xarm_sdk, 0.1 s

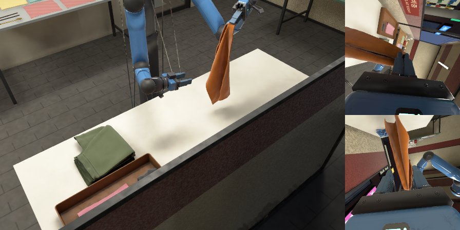R 470 -214 332, 21 96 -17, -98 21 0, 52. L 537 35 574, 18 -92 -34, 7 -34 94, 6. Base. Camera 1312 -1109 1246, -52 50 -69, 69 72 0
right.set_servo_cartesian([469.9, -213.8, 332.0, -179.6, 80.1, -101.8])
right.set_gripper_position(469)
left.set_servo_cartesian([536.7, 35.3, 574.1, 110.0, 0.1, 10.8])
left.set_gripper_position(55)
base.move(0.0, 0.0, 0.0)

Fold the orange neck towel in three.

right.set_servo_cartesian([469.9, -213.8, 332.0, -179.5, 80.1, -101.8])
left.set_servo_cartesian([536.6, 35.3, 574.3, 109.9, 0.1, 10.8])
left.set_gripper_position(68)
base.move(0.0, -0.1, 0.0)
